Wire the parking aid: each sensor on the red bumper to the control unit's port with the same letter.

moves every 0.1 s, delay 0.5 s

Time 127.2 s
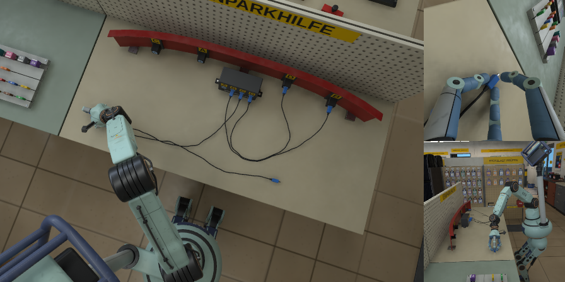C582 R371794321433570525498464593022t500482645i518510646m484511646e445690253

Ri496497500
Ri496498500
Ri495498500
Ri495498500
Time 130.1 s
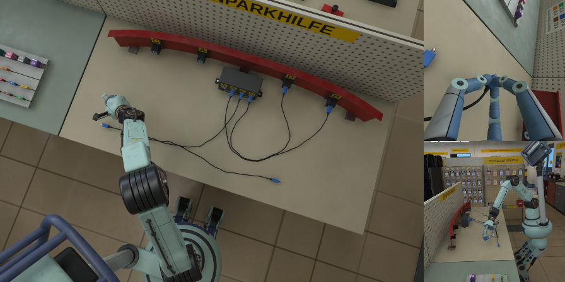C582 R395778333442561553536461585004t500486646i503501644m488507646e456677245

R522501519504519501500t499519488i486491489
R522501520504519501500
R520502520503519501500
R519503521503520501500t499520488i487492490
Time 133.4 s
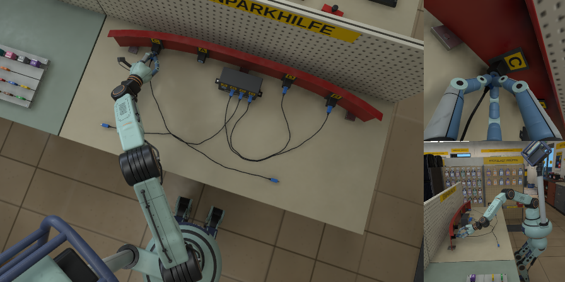C582 R435783380529546584589456494004t500486645i503501644m488507645e446706262

hold
hold
R502503502i483490485m522485484
R501503500t500514493i487493490m517488489
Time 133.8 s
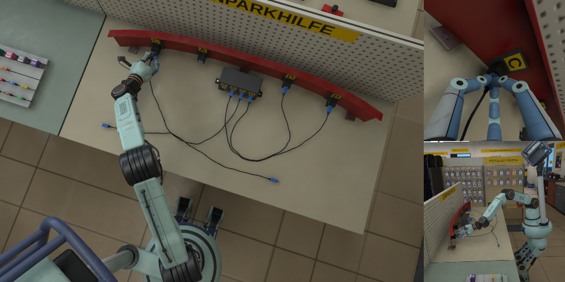C582 R435783381529546584589455494004t500487645i502501644m488507645e446707263

R501503500t500505498i495497497m506496497
Rt500499500i501501500m499500500
Rt500497500i503502500m497501500
Rt500495499i505503500m496502499
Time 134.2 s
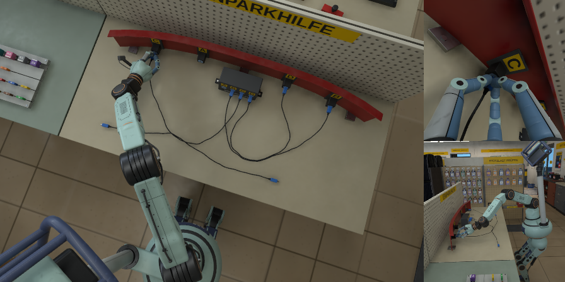C582 R435783381529545584589455493002t500487645i501500643m489508645e446707263

Rt500493501i515509503m494502501
hold
Rt500499502i511506503m497500502
R500501498501500500500
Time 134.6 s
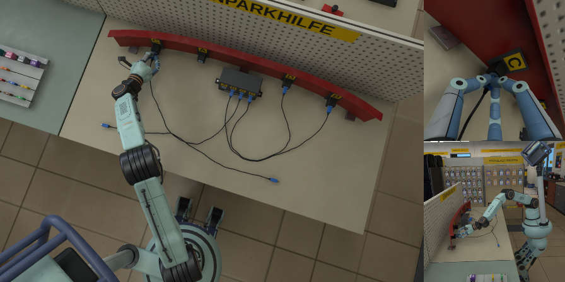C582 R435784381529546584589456493005t500485645i501500643m488509645e446706263

R498504494506500498500t500501500i503502501
R496506489512500496500
R495508486516499495500
R495507486515498495500
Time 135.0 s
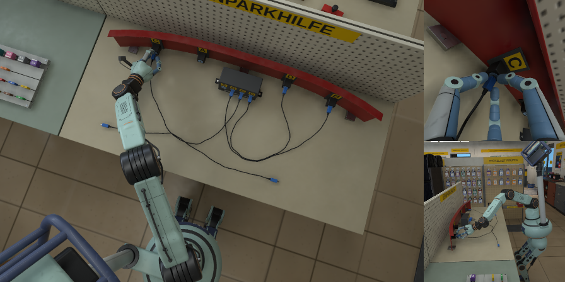C582 R435784381529546584589455493023t500478646i514508645m482511646e447707263

R496504492509499497500
R499501497504500499500
R500500500
hold
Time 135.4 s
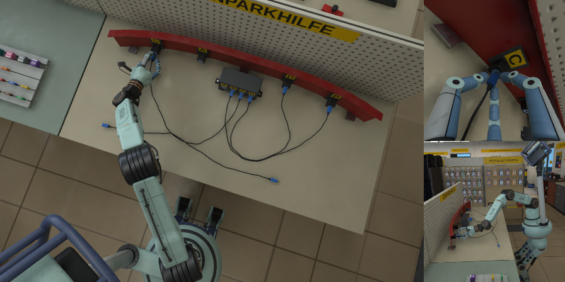C582 R435785379530537588588454489026t500479646i518510646m482511647e445707263

hold
R502501500
R503502501t500504501i496498501m505497500
hold
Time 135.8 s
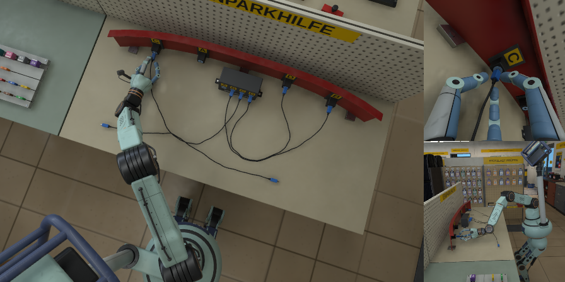C582 R433786375530523593586452484026t500479646i518511646m482511647e443710263

Rt500505500i496497500m505497500
R500500500t500506499i495497499m505497499
Rt500506500i495497500m505497500
Rt500505500i495497500m505497500
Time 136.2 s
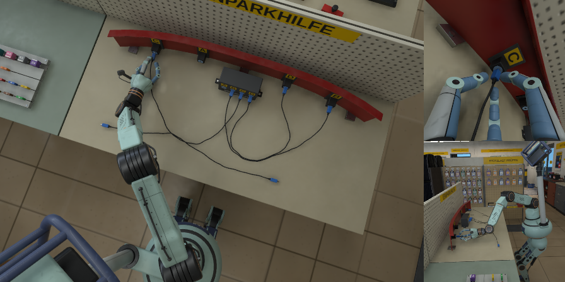C582 R434787375530522593586452484026t500479646i518511646m482510647e443711263

Rt500505500i495497500m504498500
Rt500501500i499500500m505497500
Rt500507496i491495495m509495495
Rt500514493i483490490m516491490
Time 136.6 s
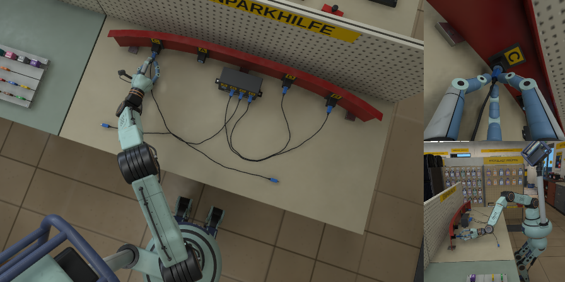C582 R434787375530522593586452484012t500486647i513507647m488507647e443711263

Ri484490490m516491489
R500499502t500514493i484491490m517490489
R500498504t500515492i482489488m518489487
R500498506t500516491i481488487m520488486
R501499508t500517490i480488486m521487485
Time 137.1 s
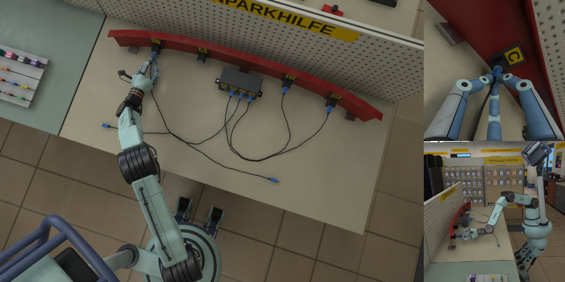C582 R434787375530522593586452484005t500489647i510506647m492505648e443711263

R502500510
R503500512
R503500513
R503502512
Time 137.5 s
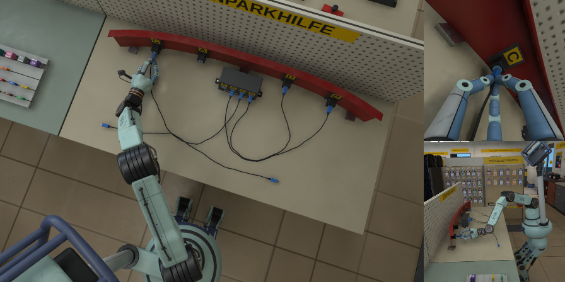C582 R434786375530522593586452483003t500491647i508505646m492505647e443711263

hold
hold
R502502506
R500501502m520488485
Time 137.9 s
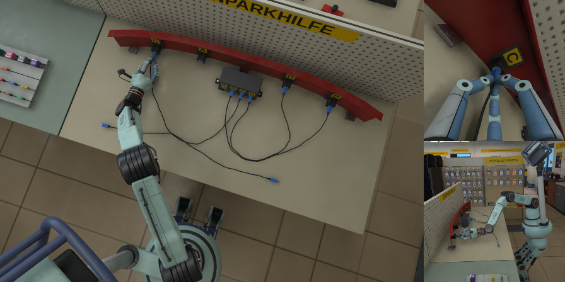C582 R434786376531523592586452483002t500491647i507505646m492505647e443711264

R500501501t500512493i487492491m514491490
Rt500501498i498498497m503498497
R501501501t500494500i506503500m494503500
Rt500493500i507504501m493503500
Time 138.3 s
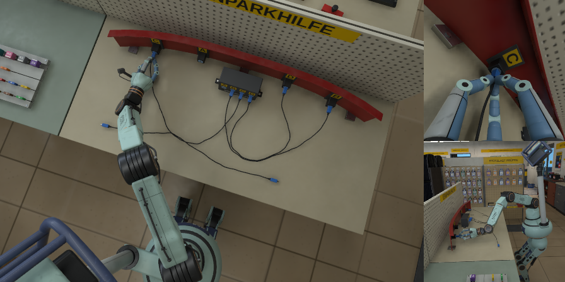C582 R434786377531522592586451483002t500490647i507505646m492505647e443712264

Rt500494500i508504502m493503501
Rt500498500m497502501
Ri502501500
Ri499500500
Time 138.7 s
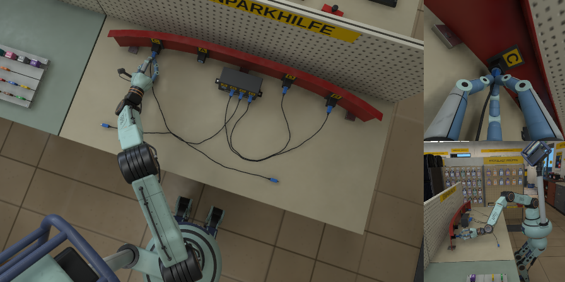C582 R434786377531522593586452483003t500490647i507505646m492505646e443711264

hold
hold
R497496491t500495500i504502500m496502500
R493493482500499500500
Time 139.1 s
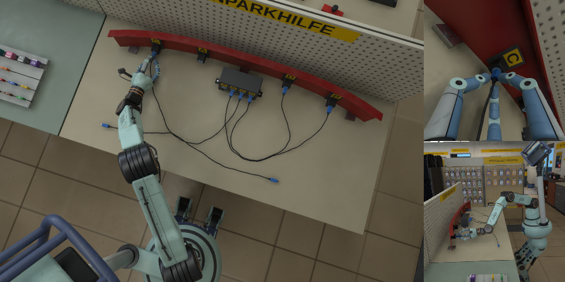C582 R434786377530522593586452484018t500483647i515508647m485508647e444711264

R491491476498495500500
R491492474496490501500t500499500
R491492475495486501500
R491493476495484501500
R491495476494483501500
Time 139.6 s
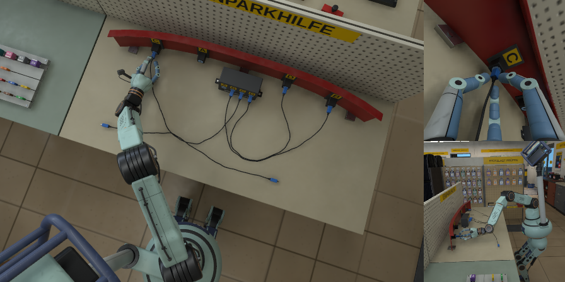C582 R433785374530522593586452484022t500481647i516509647m484510647e443710263

R491496476494483500500
R491496476494482499500
R490496476493482499500
R490497476493483499500
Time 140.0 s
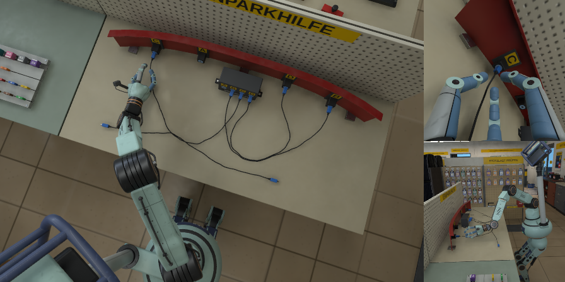C582 R429782363514528595588452501027t500479647i518510647m482511647e446697258

R489497476494483499500
R489498477494482499500
R489498477494482498500
R489499476494482497500
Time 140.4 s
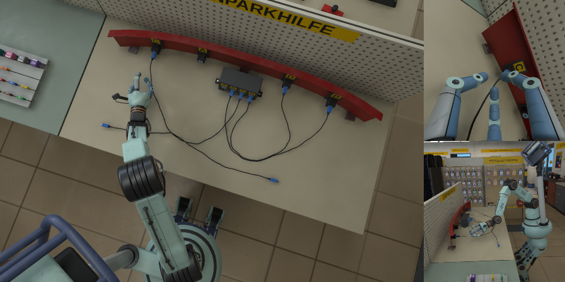C582 R424780352490536593584453527027t500479647i518511647m482511647e452686252

R489499477495483497500
R488499478495482497500
R488500478495482497500
R489501478495483496500
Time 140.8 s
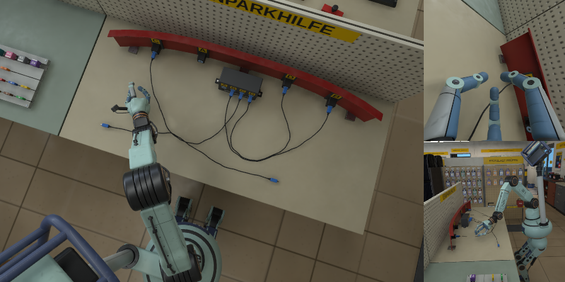C582 R419779343471543585575455548027t500479647i518511647m482511647e458679247

R488501477495482496500
R487501477495482496500
R487503478496482496500
R486504478496483495500
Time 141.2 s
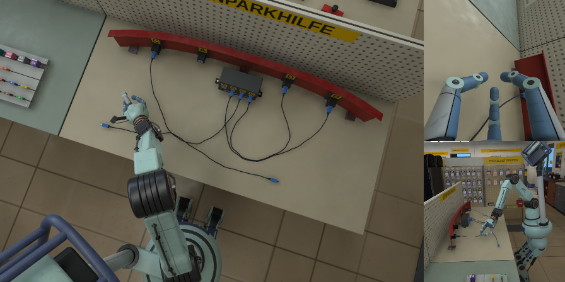C582 R413779331450552569555457572027t500479647i518510647m482511647e462674243

R486504478496483495500
R486505479497482495500
R485508480498482495500
R485512482498482494500
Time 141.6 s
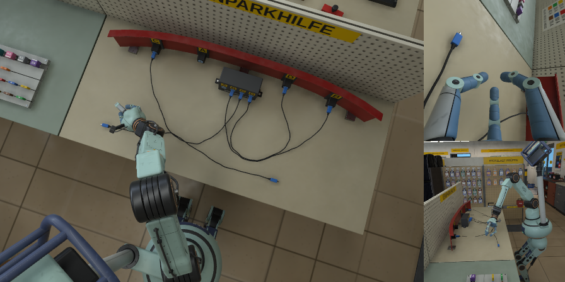C582 R407779320438559551532460586027t500479647i518510647m482511647e464672241

R487514487498484494500
R492510493498490497500
R497503497499496499500
hold
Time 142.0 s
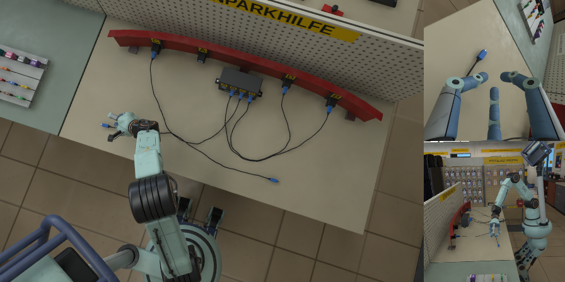C582 R401781311432566531506462592027t500479647i518510647m482511647e463671241

hold
R489506503
R479511505
R477514506
